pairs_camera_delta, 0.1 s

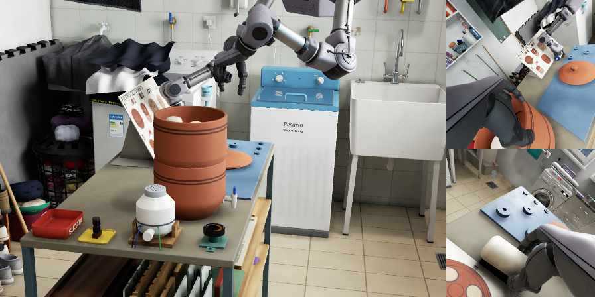R -148 -31 2556, -20 94 29, 97 23 -7, 45, tips 15 15 125, 23 75 126, 5 75 126, -11 40 66, -27 38 59. L 21 -179 1892, -2 96 29, 82 19 -54, 36, tips 15 -11 124, 24 -81 126, 5 -43 74, -11 -40 66, -27 -37 60. Base. Camera 754, 2 -96 -29

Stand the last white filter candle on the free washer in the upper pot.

R: position x=+0 y=+0 z=+0 grip=-16 thumb thumb_x=+2 thumb_y=+27 thumb_z=-7 index index_x=-1 index_y=-11 index_z=-3 middle middle_x=+0 middle_y=-12 middle_z=-5 ring ring_x=+0 ring_y=+0 ring_z=-3 little little_x=+0 little_y=+0 little_z=-2 | L: position x=+0 y=+0 z=+0 grip=+1 thumb thumb_x=+0 thumb_y=+0 thumb_z=+0 index index_x=+0 index_y=-1 index_z=+0 middle middle_x=+0 middle_y=+0 middle_z=+0 ring ring_x=+0 ring_y=+0 ring_z=+0 little little_x=+0 little_y=+0 little_z=+0
